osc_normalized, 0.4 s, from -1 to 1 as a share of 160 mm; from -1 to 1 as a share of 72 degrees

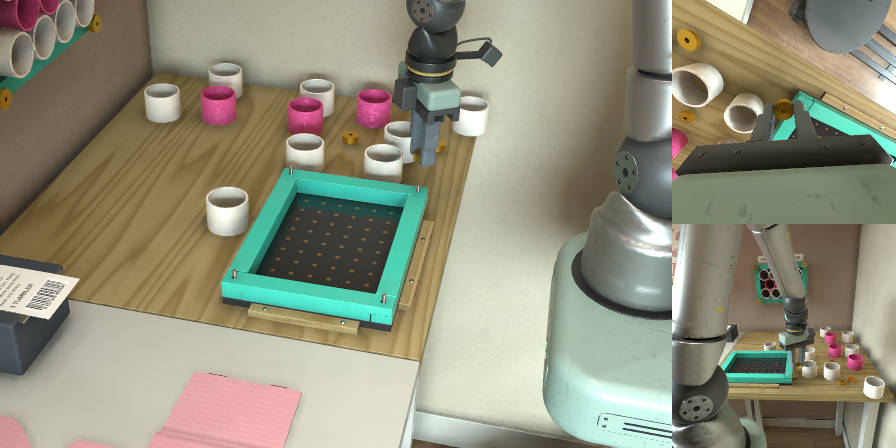R 344 -178 82, 0 0 -100, -55 84 0, 25. Camera 203 1015 747, 18 -81 -55, -97 -23 3

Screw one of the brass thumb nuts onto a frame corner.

[-0.003, 0.452, -0.001, 0.005, 0.001, 0.501, 1.00]
